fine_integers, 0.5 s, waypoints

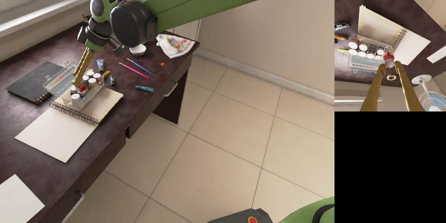R 702 605 159, 5 50 -86, -100 9 -1, 28. Camera 90 517 630, 63 -26 -74, -28 -95 9
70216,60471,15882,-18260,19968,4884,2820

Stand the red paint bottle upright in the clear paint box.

72198,65829,14513,-20471,18020,5583,1794
